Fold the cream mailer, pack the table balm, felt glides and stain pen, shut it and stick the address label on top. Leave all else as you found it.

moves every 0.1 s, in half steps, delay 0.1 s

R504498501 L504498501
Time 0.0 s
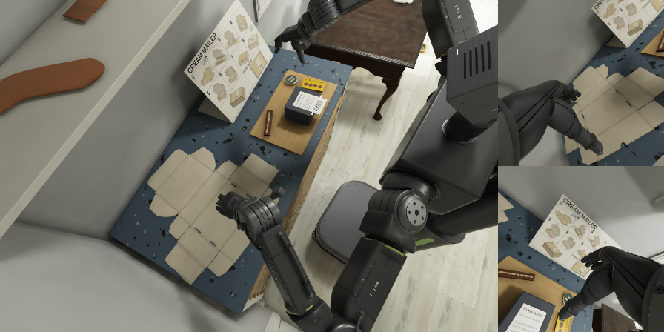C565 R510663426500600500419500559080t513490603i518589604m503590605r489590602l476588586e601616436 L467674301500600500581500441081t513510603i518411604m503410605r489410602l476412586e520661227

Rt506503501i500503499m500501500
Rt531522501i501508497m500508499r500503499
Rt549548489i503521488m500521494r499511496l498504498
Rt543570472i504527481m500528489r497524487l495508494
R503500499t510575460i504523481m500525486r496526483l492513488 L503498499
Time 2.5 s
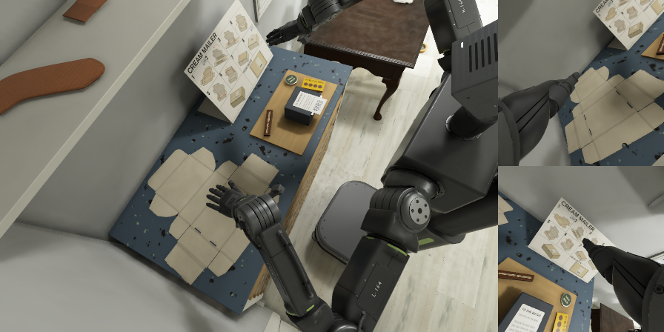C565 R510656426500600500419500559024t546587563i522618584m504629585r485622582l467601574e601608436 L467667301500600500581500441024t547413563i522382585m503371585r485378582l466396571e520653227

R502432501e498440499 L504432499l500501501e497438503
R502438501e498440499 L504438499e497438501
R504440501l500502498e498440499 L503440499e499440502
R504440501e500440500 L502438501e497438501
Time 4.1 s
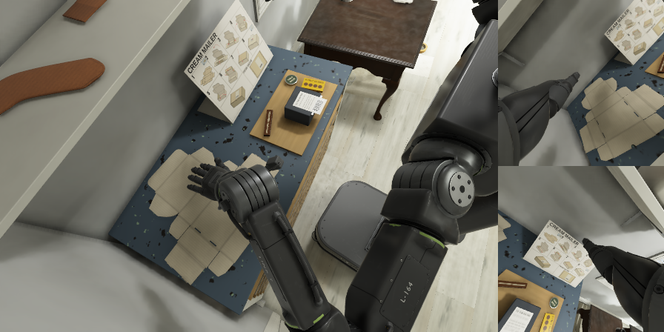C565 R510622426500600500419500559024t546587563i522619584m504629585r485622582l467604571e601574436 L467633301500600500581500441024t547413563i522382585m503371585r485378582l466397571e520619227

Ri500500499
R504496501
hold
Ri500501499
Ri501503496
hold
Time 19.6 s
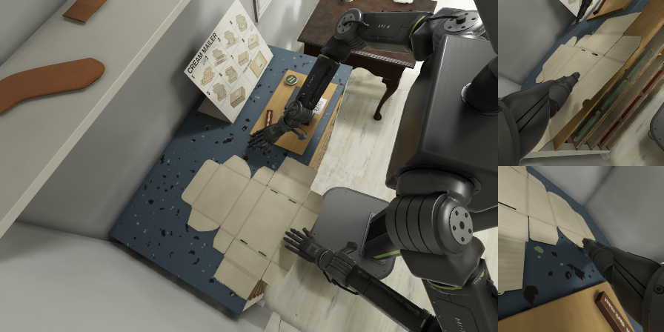C565 R487735380484599495405483475025t546587563i522620581m503629586r485622582l467604571e559650429 L517734279501600500576500436025t547413563i523380581m504372585r485378582l466397571e586660219

R488498517500510500500 L455498507499508502500 B490488517
R488498517500510500500 L457498506500508500500 B491489516
R489498513500508500500 L460498505500508500500 B492490514
R492498512500506500500 L464498504500508500500 B493492512
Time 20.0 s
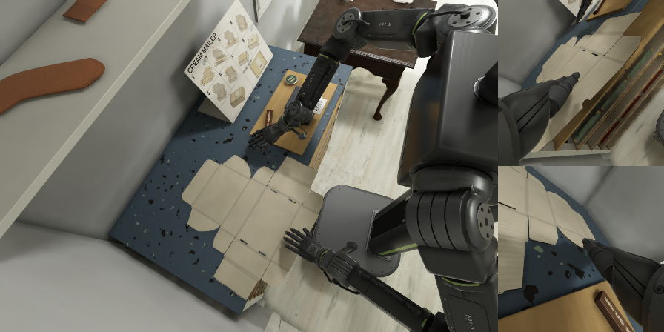C565 R487734380484599495405483475025t546587563i522620581m503629586r485622582l467604571e559649430 L517734279500600500577500436025t547413563i523380581m504371585r485378582l466397571e588662220

R492500510500506500500 L471500504 B494493510
R495498507 L480500501500504500500 B496495507
L487498502 B498497504
hold
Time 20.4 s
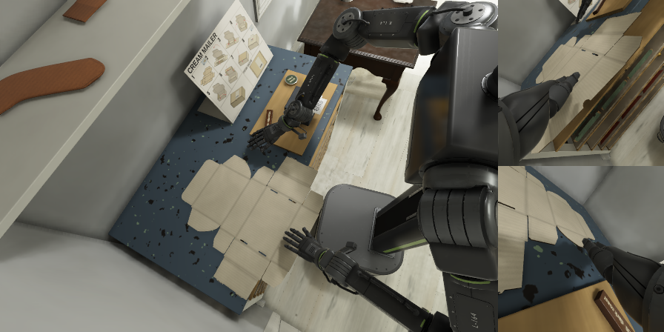C565 R487734380484599495405483475025t546587563i522620581m503629586r485622582l467604571e559650431 L517734279500600500576500435025t547413563i523380581m504371585r485378582l466397571e588663220

hold
R500500500
hold
hold
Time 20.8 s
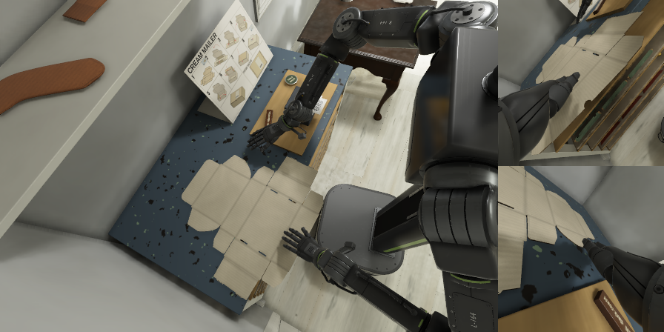C565 R487735381484599495404483476025t546587563i522620581m503629586r485622582l467604571e559650431 L516733279501600500576499435025t547413563i523380581m504371585r485378582l466397571e587663220

hold
Re506508500
Re525526502
Re542546500
Re556560497
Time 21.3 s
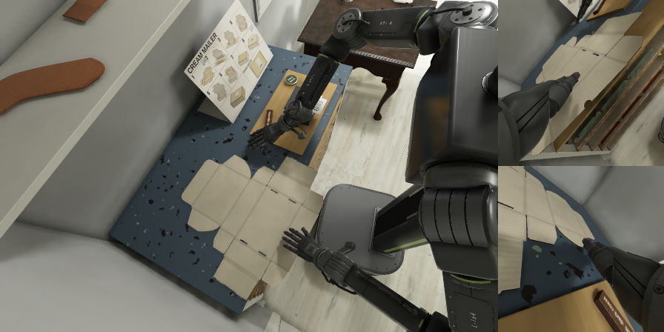C565 R487735381484599495404483476025t546587563i522620581m503629586r485622582l467604571e561652431 L516733279501600500576499435025t547413563i523380581m504371585r485378582l466397571e587663220

Re561568490
Re563570484
Re563572478
R502500501e562572469
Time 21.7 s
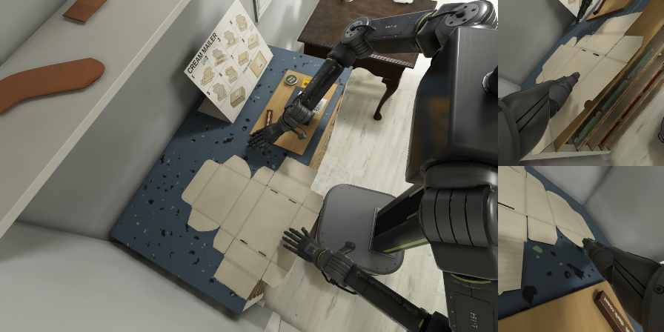C565 R487734380484599495404484475025t546587563i522620581m503629586r485622582l467604571e568660430 L516733279501600500576499435025t547413563i523380581m504371585r485378582l466397571e587663220

Re562574458
Re561574450
Re558572440
R503500503e546556449
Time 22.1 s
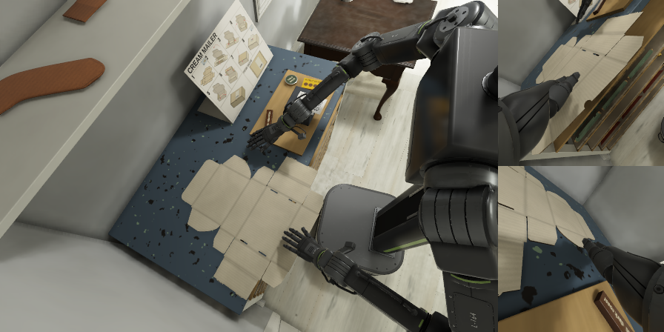C565 R487734380484599495404484476025t546587563i522620581m503629586r485622582l467604571e579674422 L516733279501600500576499435025t547413563i523380581m504371585r485378582l466397571e587663220

Re530536464
hold
hold
hold
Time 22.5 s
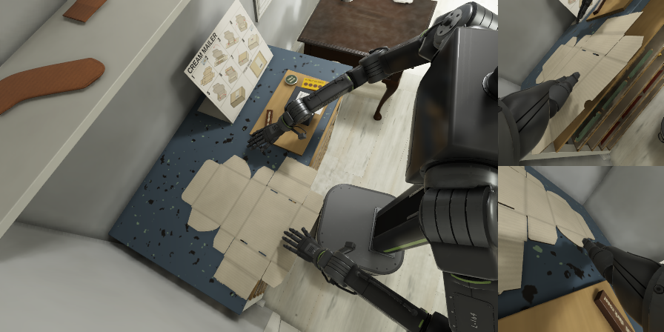C565 R487735381484599495404483476025t546587563i522620581m503629586r485622582l467604571e583678418 L516733279501600500576499435025t547413563i523380581m504371585r485378582l466397571e587663220

hold
hold
Le514510514
Le534526536
Le551540559
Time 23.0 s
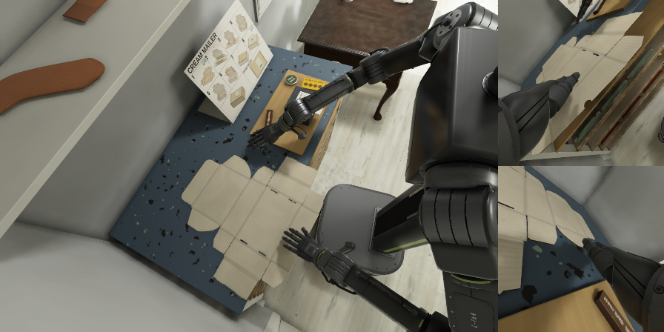C565 R487735381484599496404483476025t546587563i522620581m503629586r485622582l467604571e583678418 L516733279500600500576499435025t547413563i523380581m504371585r485378582l466397571e588664221

Le560548577
Le561552590
Le552546587
hold
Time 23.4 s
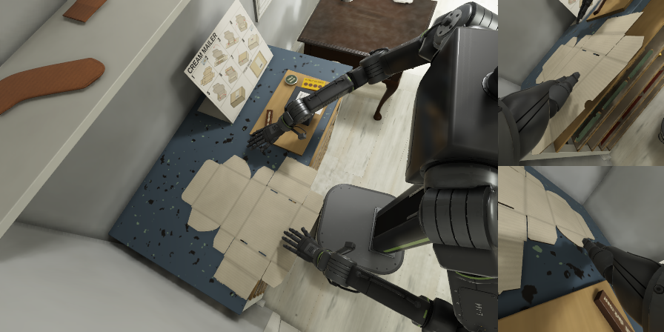C565 R487735381484599496404483476025t546587563i522620581m503629586r485622582l467604571e583678418 L516733279501600500576499435025t547413563i523380581m504371585r485378582l466397571e598672234

hold
hold
hold
hold
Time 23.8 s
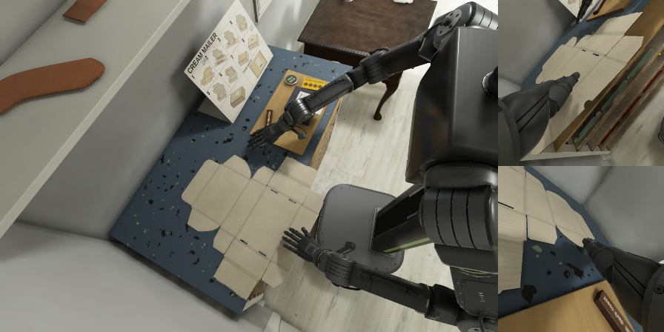C565 R487735381484599495404483476025t546587563i522620581m503629586r485622582l467604571e583678418 L516733279501600500576499435025t547413563i523380581m504371585r485378582l466397571e600674238

L497502497503506503500
L492504493505514504500
R502498501500502500500 L485508484510528508500
L480510478514536509500
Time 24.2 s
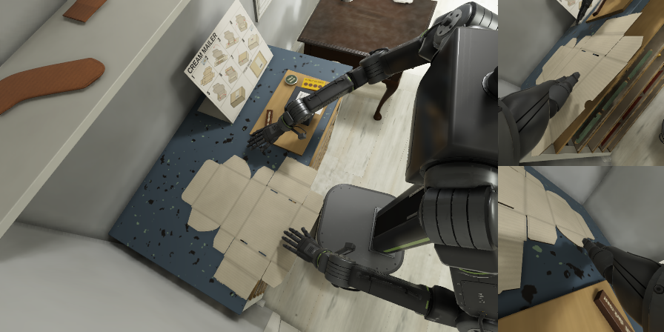C565 R487735381484599495404483476025t546587563i522620581m503629586r485622582l467604571e583678418 L515734279499600501573501432025t547413563i523380581m504371585r485378582l466397571e597672234

R501498498 L473512473517542512500e425458420
R501498498499502502500 L470514470517544512500e421462431
R501498498499504502500 L470516470517544512500
R500500500 L470516470515540512500
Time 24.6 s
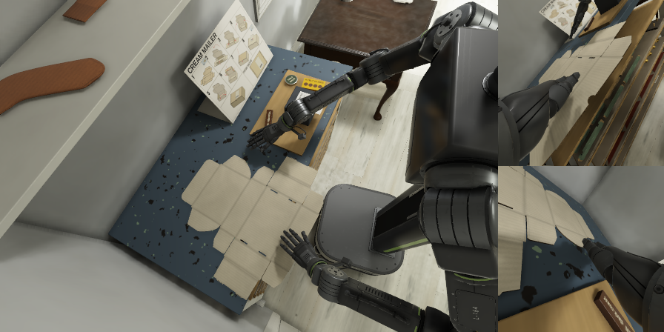C565 R487734381484599496404483477025t546587563i522620581m503629586r485622582l467604571e583679417 L511736275495599510556511418025t547413563i523380581m504371585r485378582l466397571e585667223

R498504499 L476520477513534511500
R494508498501502503500 L483526483510524508500
R492514499501500504500 L491534490507516505500
R488518498 L495538496
